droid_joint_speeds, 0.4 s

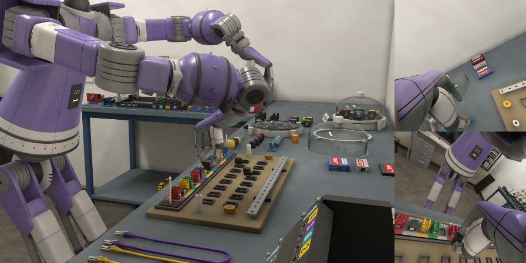R joints 96 20 -86 58 114 -100 -117, 476 -79 86, -4 3 -100, -91 41 5, 8, tips 15 32 124, 15 66 125, 6 45 63, -10 42 57. L joints 118 71 -96 114 60 -70 62, 516 319 219, 0 0 -100, -97 -25 0, 19, tips 15 -23 125, 15 -70 125, 6 -43 74, -10 -40 66. Torso joints 471. Base. Camera 797 -1075 384, -32 92 -21, 94 33 0

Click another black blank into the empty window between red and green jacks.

[-0.07, 0.02, -0.11, 0.35, -0.26, -0.21, -0.49, 1.00, 0.000, 0.000, 0.000, 0.000, 0.000, 0.000, 0.000, 0.000, 0.000, 0.000, 0.000, 0.000, 0.00, 0.00, 0.00, 0.00, 0.00, 0.00, 0.00, 0.80, 0.000, 0.000, 0.000, 0.000, 0.000, 0.000, 0.000, 0.000, 0.000, 0.000, 0.000, 0.000, 0.000, 0.000, 0.000, 0.000]
